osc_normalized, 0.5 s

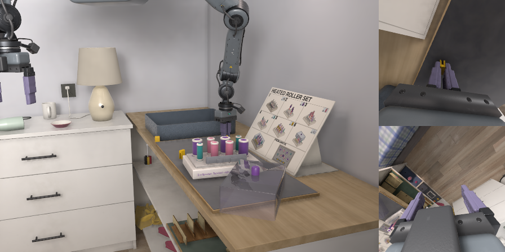R 531 -56 332, 0 0 -100, 0 -100 0, 94. L -240 429 45, 0 0 -100, 74 -67 0, 12. Base. Camera 1366 611 484, -95 -21 -24, -21 98 -1

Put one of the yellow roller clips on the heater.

[0.000, 0.000, 0.000, 0.000, 0.000, 0.000, -1.00, 0.040, 0.011, 0.365, -0.002, 0.002, 0.192, 1.00, 0.000, 0.000, 0.000]
